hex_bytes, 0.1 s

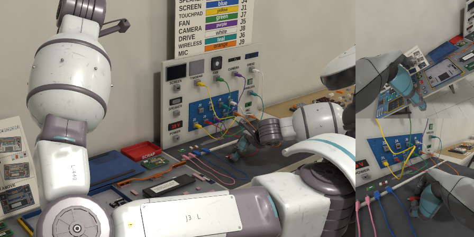R 228 879 1783, -54 83 16, 25 -2 97, 11, tips 24 35 134, 26 79 135, 9 55 93. L -242 405 1097, 0 100 0, 63 0 -78, 119, tips 21 14 152, 30 -130 154, 6 -130 154. Base. Camera 887, 1 38 93, 100 -1 0

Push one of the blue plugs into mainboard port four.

8088017DE800800800EA1800800800800800800800800800800800800800800800000800800800800800800800800800800800800
